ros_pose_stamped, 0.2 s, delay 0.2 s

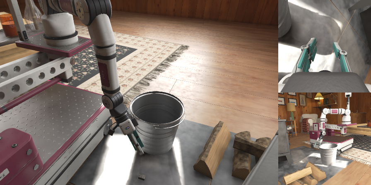R 147 -538 203, -11 -53 -84, -77 -49 41, 50. Camera -390 -778 886, 76 34 -55, 41 -91 0
pose: {position: {x: 0.1473, y: -0.5377, z: 0.2033}, orientation: {x: 0.861, y: -0.422, z: 0.072, w: 0.274}}
gripper: {position: 0.0497}

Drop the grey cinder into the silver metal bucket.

pose: {position: {x: 0.1380, y: -0.5381, z: 0.1279}, orientation: {x: 0.796, y: -0.535, z: 0.142, w: 0.245}}
